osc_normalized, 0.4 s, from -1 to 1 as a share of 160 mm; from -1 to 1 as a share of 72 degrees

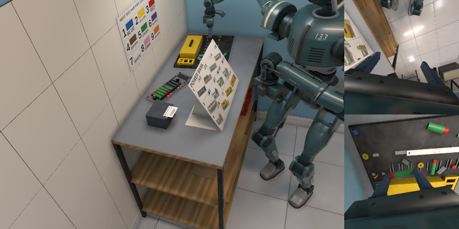R 52 -747 114, 0 -1 -100, 66 75 -1, 64. L 411 67 223, 0 0 -100, 0 100 0, 110. Base. Camera 1137 655 1044, -33 -66 -68, -83 54 -13

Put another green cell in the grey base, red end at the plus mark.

[0.005, 0.003, 0.000, 0.003, 0.003, 0.000, -0.05, 0.000, 0.000, 0.000, 0.000, 0.000, 0.000, -1.00, 0.171, 0.110, 0.056]
